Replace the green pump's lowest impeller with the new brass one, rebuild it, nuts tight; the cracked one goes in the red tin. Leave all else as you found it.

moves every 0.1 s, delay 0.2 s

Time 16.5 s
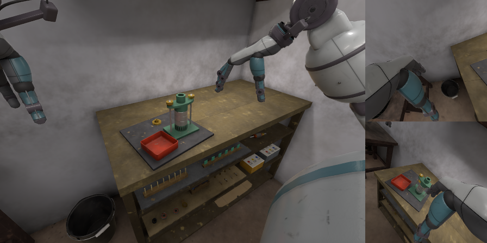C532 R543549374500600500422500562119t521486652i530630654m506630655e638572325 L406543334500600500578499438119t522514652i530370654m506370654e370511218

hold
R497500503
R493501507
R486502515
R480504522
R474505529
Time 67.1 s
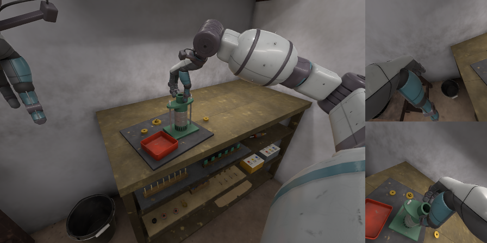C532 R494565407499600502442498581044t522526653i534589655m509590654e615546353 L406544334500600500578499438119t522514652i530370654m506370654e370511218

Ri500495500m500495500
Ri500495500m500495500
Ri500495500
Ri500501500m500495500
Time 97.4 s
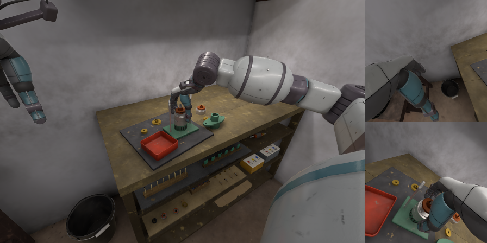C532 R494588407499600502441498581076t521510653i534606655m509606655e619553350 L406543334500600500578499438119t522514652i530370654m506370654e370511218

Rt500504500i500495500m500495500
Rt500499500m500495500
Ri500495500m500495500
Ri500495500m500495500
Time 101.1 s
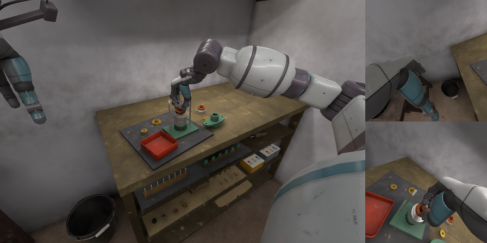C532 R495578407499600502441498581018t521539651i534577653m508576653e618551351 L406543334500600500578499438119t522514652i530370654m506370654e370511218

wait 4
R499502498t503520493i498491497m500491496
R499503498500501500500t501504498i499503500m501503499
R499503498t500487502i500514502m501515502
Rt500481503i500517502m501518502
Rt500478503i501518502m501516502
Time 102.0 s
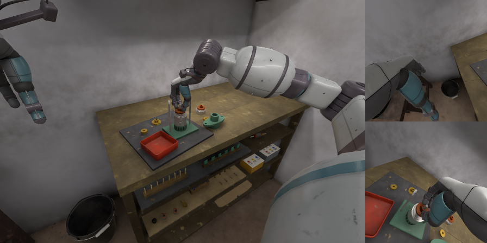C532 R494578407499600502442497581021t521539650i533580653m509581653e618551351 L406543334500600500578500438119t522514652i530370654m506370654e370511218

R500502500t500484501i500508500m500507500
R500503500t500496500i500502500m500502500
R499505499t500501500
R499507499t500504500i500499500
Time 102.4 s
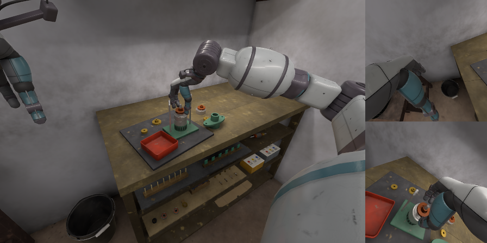C532 R494579407499600502442498581058t521517653i534597655m509596654e618551351 L406543334500600500578499438119t522514652i530370654m506370654e371511218

R499506499
R500504499
hold
hold
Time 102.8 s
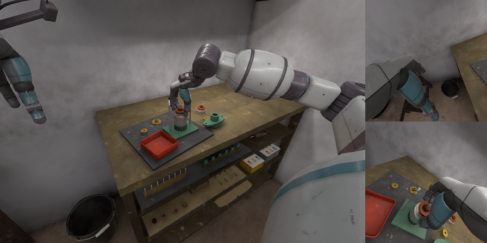C532 R494582406499600502442498581055t521521653i533596655m509596655e618551351 L406543334500600500578499438119t522514652i530370654m506370654e370511218

hold
Rt500503500i500496500m500496500
Rt500507500i500493500m500493500
Rt500510500i500490500m500490500
Rt500510500i500494500m500495500
Rt500504500i500494500m500495500
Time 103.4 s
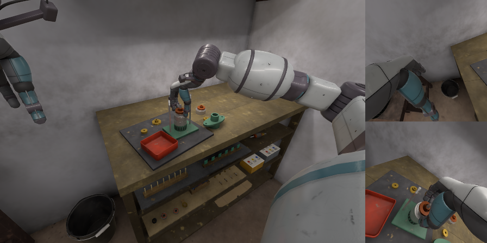C532 R494582406499600502442498581049t521523653i533592655m509592655e618551351 L406543334500600500578499438119t522514652i530370654m506370654e370511218

Rt500505499i500496499m500498499
Rt502518495i499490497m500492497
Rt503531490i498484495m499486494
Rt504534489i498483495m499485494
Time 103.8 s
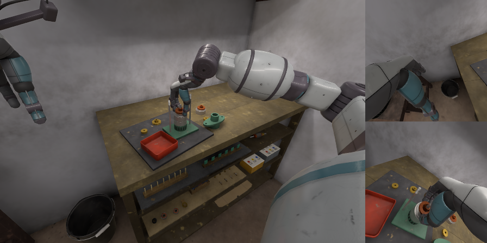C532 R494582406499600502442498581038t521528654i534587655m509586654e618551351 L406543334500600500578499438119t522514652i530370654m506370654e370511218

Rt504534489i498482495m499483494
hold
Rt504530491i498483496m500485495
Rt504524494i498487497m500488496
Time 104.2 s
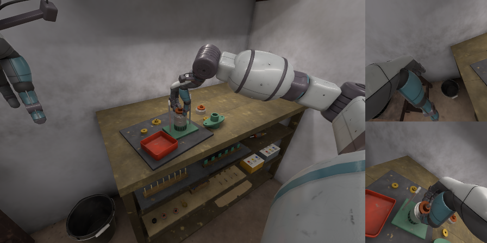C532 R494582406499600502442498581034t520531653i534586654m508585654e618552351 L406543334500600500578499438119t522514652i530370654m506370654e370511218

Rt504522494m500489496
R499499500t504521495i498488498
R499498500t504520495i498489497m500490497
R499496500i498488497
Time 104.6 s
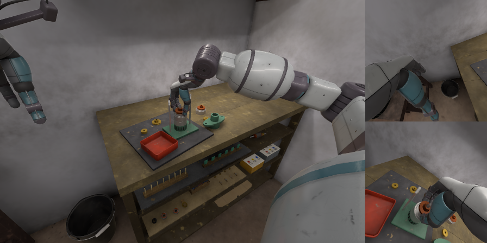C532 R494582406499600502442498581035t520530653i534586655m508585654e618551351 L406543334500600500578499438119t522514652i530370654m506370654e370511218

R499495500t504522494m500489496
R499494500t504525493i498487497
R500494500m500489496
hold
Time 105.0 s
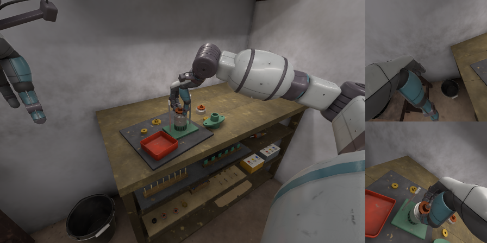C532 R494581406499600502442498581035t521530653i534585655m509585654e618551351 L406543334500600500578499438119t522514652i530370654m506370654e370511218

hold
Rt504524494
hold
Rt505533489i498483495m500485494
R499495499500503500500t506537487i497481494m499484493
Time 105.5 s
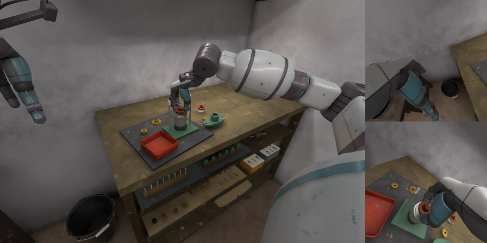C532 R494581406499600502442498581035t521530653i534585655m509584654e618551351 L406543334500600500578499438119t522514652i530370654m506370654e370510218

R499495499500509501500t506540486i497479494m499484494
R499495499500516501500i497478493
R499495500499523500500
R498496500499527500500t506539487i497479494m500486495
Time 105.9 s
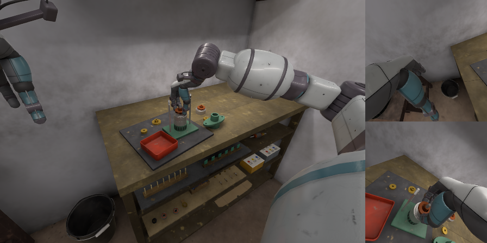C532 R494581406498600502449497586032t521530653i534585655m508581653e618551351 L406543334500600500578499438119t522514652i530370654m506370654e370511218

R499496500500523500500t506537488i497480494m500487495
R499496500501512500500t506534489i497482495m500488496
Rt506532490i497483495m500489496
Rt506530492i497484496m500490497
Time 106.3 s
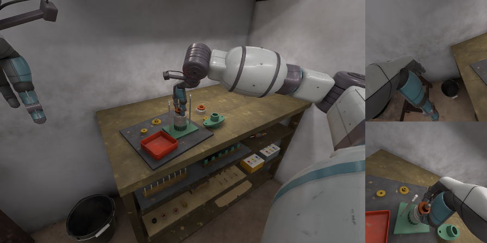C532 R494581407498600502479498598033t520530653i534584655m508581654e613544355 L406543334500600500578499438119t522514652i530370654m506370654e371511218

Rt506528492i497485496m500491497
R499497500t503515497i499492498m500495498
R499499500t499500500i501500500m500500499
R499500500500500500500m500501500
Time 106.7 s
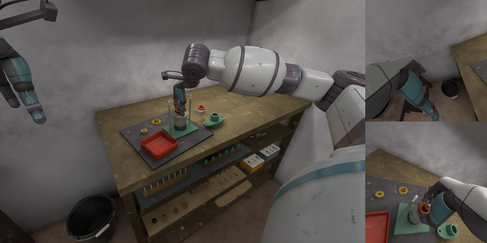C532 R494581407498600502479497598033t521530653i534585655m508581654e613544355 L406543334500600500578499438119t522514652i530370654m506370654e370511218

R500500499t500500499i500501500
R500500499500495500500i500501500m500501500
R500500499500489500500t500500499i499501500m500501500
R500500500500484499500t501496500i500505500m500504500
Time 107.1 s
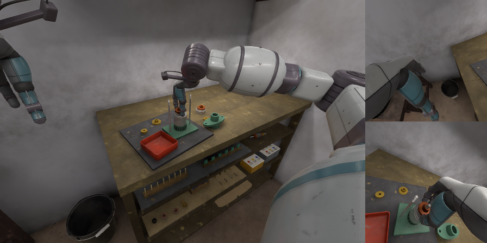C532 R494580407498600502477497597038t520527653i535586655m508584654e613545355 L406543334500600500578499438119t522514652i530370654m506370654e371511218

R500500500500482499500t501493500i499509499m500509500
R500501500500481500500t501491500i499511499m501514500
R500501501500481501500t501491500i499510499m501512500
R500503502500485501500t501491500i500510500m501511500
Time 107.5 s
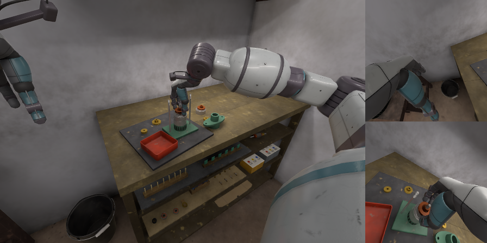C532 R494580407499600502454497589052t521521653i534594654m508592654e616549353 L406543334500600500578499438119t522514652i530370654m506370654e370511218

R500506501t500491500i500510500m500509500
R500510500500498500500i500506500m500507500
R500513500t500496500
R500513500
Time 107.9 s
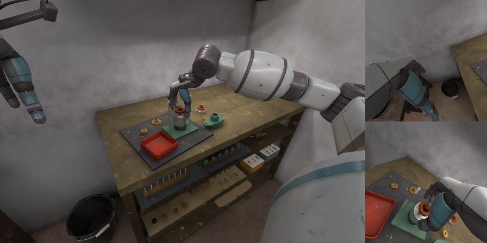C532 R493582407498600502442497581073t521512653i534605654m509604654e618552351 L406543334500600500578499438119t522514652i530370654m506370654e370511218

R500512500
R500509500
hold
hold
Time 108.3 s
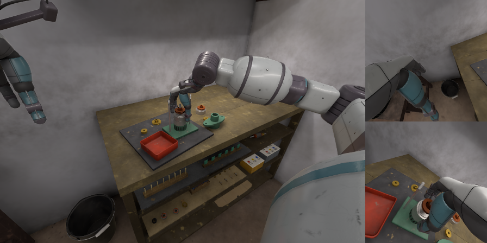C532 R494587407498600502442497581077t521509653i533606654m509606654e619553350 L406543334500600500578499438119t522514652i530370654m506370654e370511218

hold
Rt500505500i500496500m500497500
Rt500507500i500494500m500495500
hold
Rt500505500i500494500m500495500
Rt500499500i500495500m500495500
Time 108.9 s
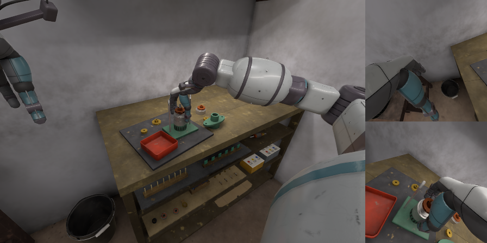C532 R494588407498600502442497581071t521513653i533603654m509604654e619553350 L406543334500600500578499438119t522514652i530370654m506370654e370511218

Ri500495500m500495500
Ri500495500m500495500
Ri500496500m500495500
Ri500496500m500495500
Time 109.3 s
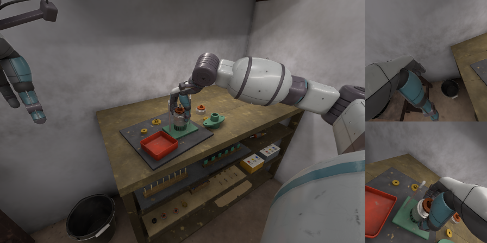C532 R494588407498600502442497581063t521515653i533597654m509598654e619553350 L406543334500600500578499438119t522514652i530370654m506370654e370511218

Ri500496500m500495500
Ri500496500m500495500
Ri500501500m500495500
Ri500502500m500495500
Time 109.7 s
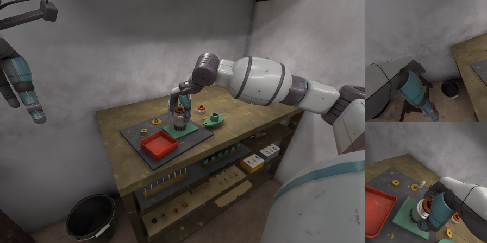C532 R493588407498600502442497581058t521514653i533592654m509591654e619553350 L406543334500600500578499438119t522514652i530370654m506370654e370511218

Rt500503500i500499500m500499500
Rt501517499i500492499m500494498
Rt502531495i499485497m500488495
Rt503539491i498482496m499482493
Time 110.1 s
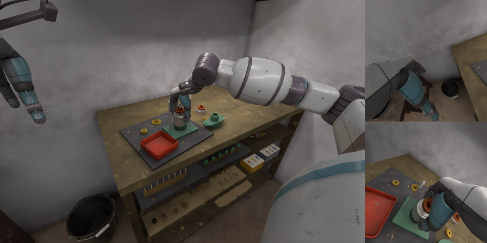C532 R493588407498600502442497581057t521514653i533593654m509589655e619553350 L406543334500600500578499438119t522514652i530370654m506370654e370511218

Rt503538492i498482496
Rt503539491i498480495m499481493
hold
hold
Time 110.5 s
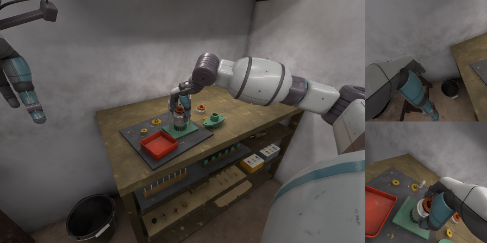C532 R494588407498600502442497581051t522518653i534591654m509588654e619553350 L406543334500600500578499438119t522514652i530370654m506370654e370511218

R500497500
R500495500
R500493500
R500493500500498500500
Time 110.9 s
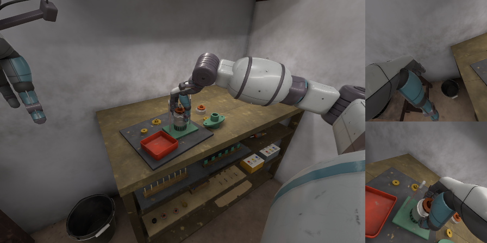C532 R494587407498600502442497581051t521518653i534590654m509588654e619553350 L406543334500600500578499438119t522514652i530370654m506370654e370511218

R500493500500484500500e504500497
R500493499500468500500
R500493499501460500500
R499493499501458500500
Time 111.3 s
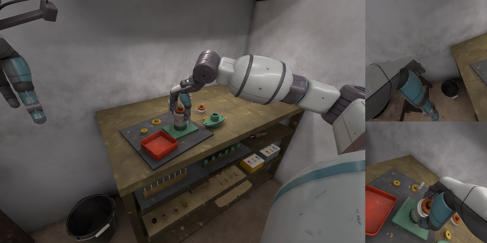C532 R494586407499600502430498571051t521518653i534591654m509588654e620553349 L406543334501600500578499438119t522514652i530370654m506370654e371511218

R499492498501476500500
R500492499500509501500
R500492499500533501500
R500492499500541501500
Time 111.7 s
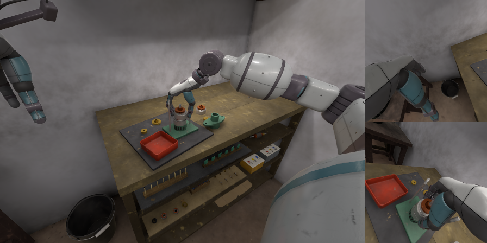C532 R494586407499600502406499535051t522518653i534590654m509587654e619553350 L406543334500600500578499438119t522514652i530370654m506370654e371510217

R500492499500543501500
R500493500500544501500
R499493500501546500500
R500492500501536500500
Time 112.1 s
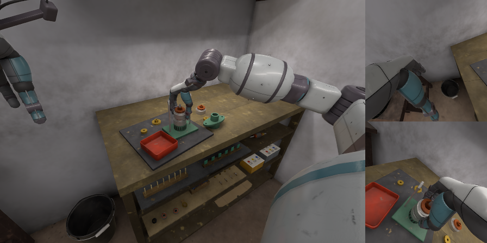C532 R494585407498600501436499577050t520518653i535590654m509587654e619553350 L406543334500600500578499438119t522514652i530370654m506370654e370511218

R499492499502503500500t506539491m500483495
R499492500502474499500
R501492500501474500500
R501492500501488500500
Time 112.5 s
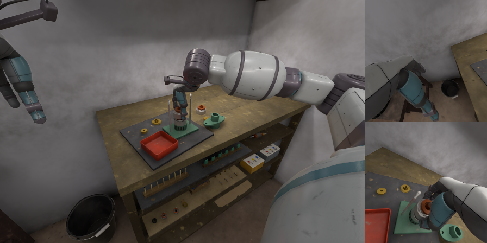C532 R494585407498600501471498596050t520518653i535590654m508586654e615547354 L406543334501600499578499438119t522514652i530370654m506370654e371510218

hold
hold
R499493499500483500500e505503496
R499493499500466500500e507504494
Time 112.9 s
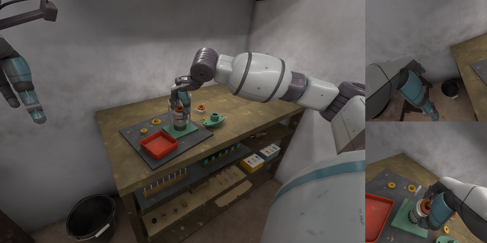C532 R494584407499600502449497586050t523518654i535590654m509586655e618551351 L406543334500600500578499438119t522514652i530370654m506370654e371510218

R500493499500459500500e506504495
R499493499500458500500
R499493499500463500500
R499493499500492501500t502539490i497480495
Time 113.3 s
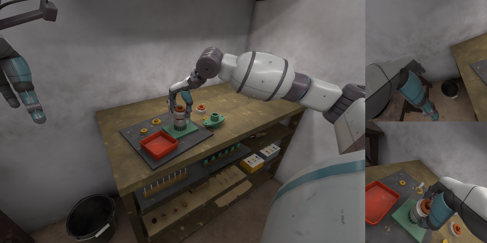C532 R494584407499600502420498561050t523518654i535590654m509586655e619553349 L406543334500600499578499438119t522514652i530370654m506370654e370511218

R500494499499523501500
R501494499499539501500
R501494499499543501500
R500494499500543500500
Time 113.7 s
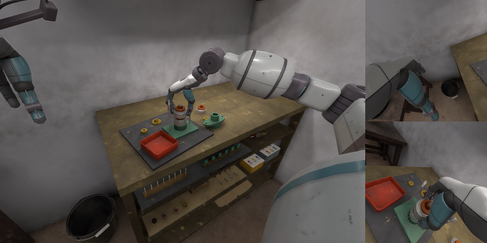C532 R493583407499600502412498548050t522518653i535590654m509586655e619553349 L406543334500600499578499438119t522514652i530370654m506370654e371510217

R500494499500544500500
R501494499500545500500
R500494499501521500500
R499494500501485499500
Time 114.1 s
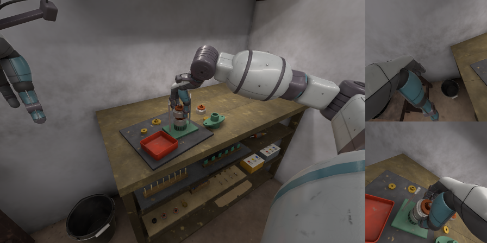C532 R494583407498600501463498593049t521518653i535590654m509586655e615546354 L406543334500600499578499438119t522514652i530370654m506370654e370510218

R500494500501462499500
R501494500501457500500e513518488
R500494499501457500500e508511492
R499494499500458500500e503504497
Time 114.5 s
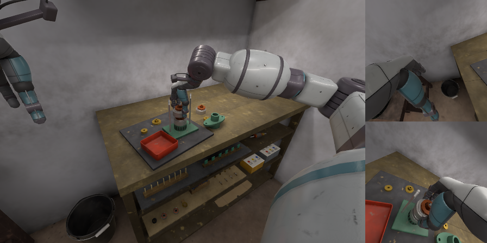C532 R494582407499600502450498587050t522518653i534590654m509586655e617550352 L406543334501600500578499438119t522514652i530370654m506370654e371510218

R499494499500458500500e498497502
R500494499500473501500
R500494499499505501500
R501494499499531501500
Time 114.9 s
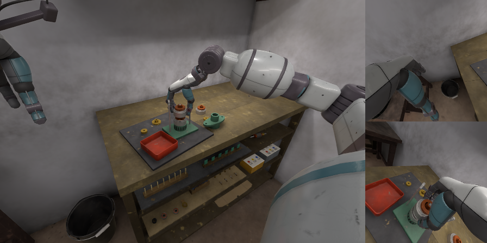C532 R493582407499600502409498542049t522518653i534590654m509586655e619553350 L406544334500600500578499438119t522514652i530370654m506370654e370511218

R501494498499541501500
R500494499499543500500
R500494499500544500500
R500494499500545500500
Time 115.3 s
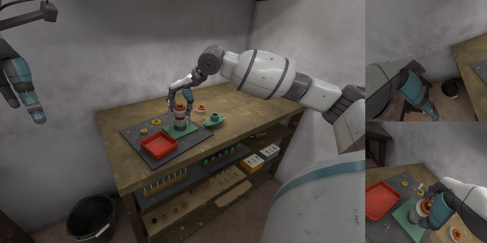C532 R494582407498600501424498565049t522519653i535590654m509586655e619553350 L406544334500600500578499438119t522514652i530370654m506370654e370511218

R501494499500538500500
R500494500501506500500
R499494500501475499500
R501494500501473499500
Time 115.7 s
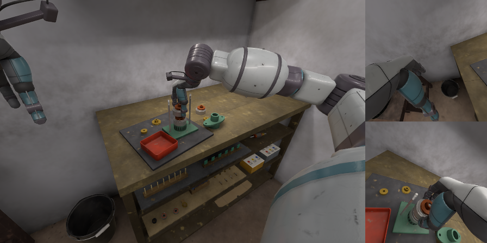C532 R494581407498600501474498597049t521518653i534590654m509586655e614545354 L406544334500600499578499438119t522514652i530370654m506370654e371511218

R501494500501487500500
hold
hold
R500498499
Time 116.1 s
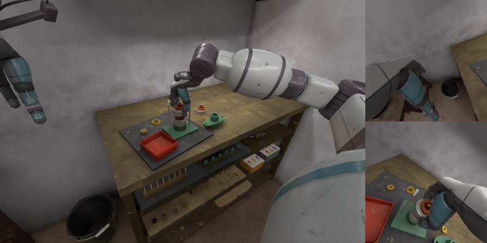C532 R494581407499600502450497586049t522518653i534591654m509586655e617550352 L406544334500600500578499438119t522514652i530370654m506370654e370511218

R500500499
R501500500
R502500502
R502498502
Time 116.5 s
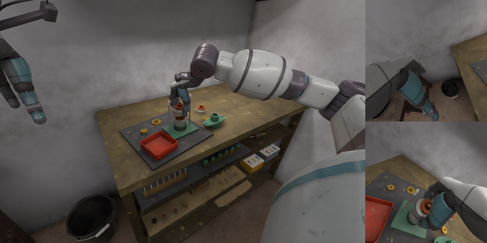C532 R494581407498600503450497586049t522519653i534591654m509586655e617551352 L406543334500600500578499438119t522514652i530370654m506370654e370511218

R501496501499498500500
R500495500500489500500
R499495500500479500500e505503496
R499495499500475500500
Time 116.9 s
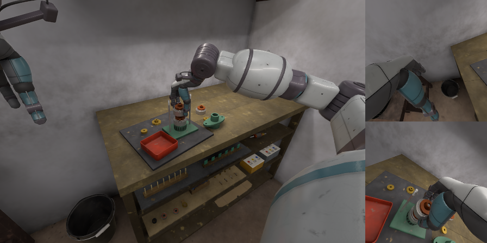C532 R494581408499600502449498586049t522519653i534591654m509586655e617551352 L406544334500600500578499438119t522514652i530370654m506370654e370511218

R499494499500474500500
R499494499501473500500
R499494500500473500500
R498494499500474500500
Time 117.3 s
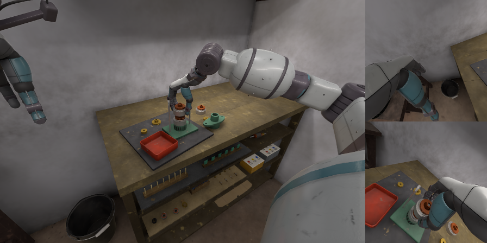C532 R494581408499600502421498561049t522519653i534591654m509586655e619553350 L406543334500600500578499438119t522514652i530370654m506370654e370511218

R498494499500478500500
R500494499500495501500
R501494499499514501500
R501494499499524500500
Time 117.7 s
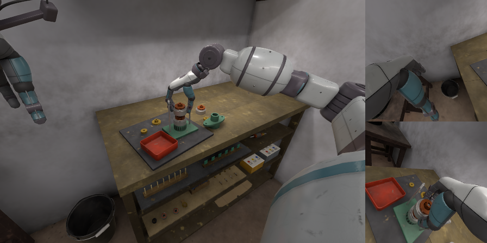C532 R493580408499600502405498531049t522518653i534591654m509586655e618552351 L406543334500600500578499438119t522514652i530370654m506370654e370511218

R501494499500527500500
R501495499500527500500
R501495499500527501500
R501495499500527500500
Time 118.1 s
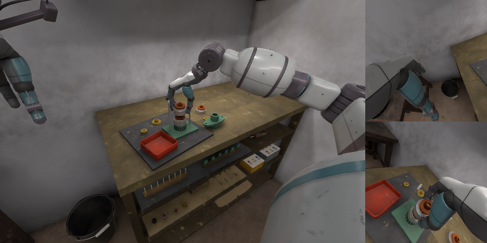C532 R494580408499600502418498557049t521519653i534590654m509586655e619553350 L406543334500600500578499438119t522514652i530370654m506370654e370511218

R501495499500527500500
R501495499500526500500
R501494499500526500500
R501494499500527500500
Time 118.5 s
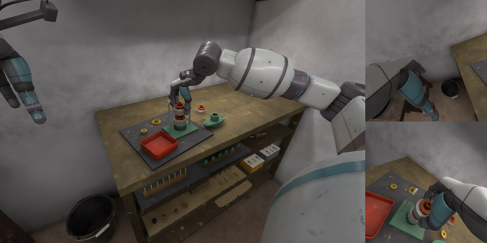C532 R494580408498600502445497584049t521519653i534590654m509586655e618551351 L406543334500600499578499438119t522514652i530370654m506370654e370511218

R501494499500524500500
R500495499500506499500
R499494500500486499500
R499494500500476500500
